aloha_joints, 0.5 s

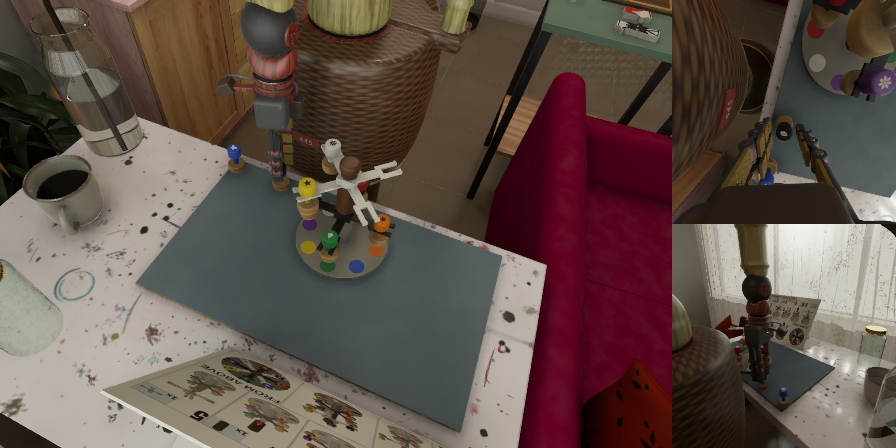R joints 2 -2 56 123 2 2 -115, 292 -7 72, 1 0 -100, 93 37 1, 38. Torso joints 258. Camera 783 330 680, -55 -23 -80, -45 89 5
[0.030, -0.036, 0.979, 2.153, 0.033, 0.037, -2.015, 0.29, 0.258]

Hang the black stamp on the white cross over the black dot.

[0.027, -0.033, 0.972, 2.157, 0.009, 0.037, -1.990, 0.16, 0.258]
